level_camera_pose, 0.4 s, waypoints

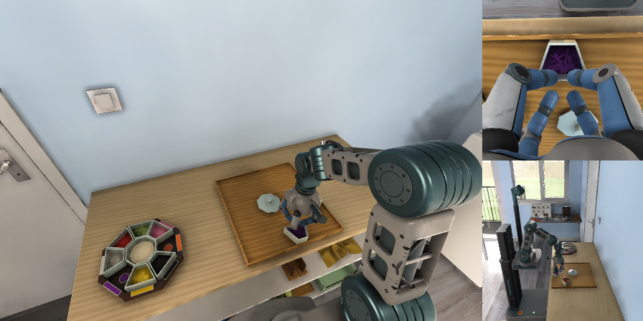R 192 649 443, 1 100 0, -90 0 43, 25, tips 0 -22 157, 22 0 158, 0 22 158, -21 0 157. Base. Camera 723, 0 65 76, 100 0 0
R548662361501600500410500543025t500500500i500500500m500500500r500500500 B500500500

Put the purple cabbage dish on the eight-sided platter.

R548668361501600500410501543015t500505500i495500500m500495500r505500500
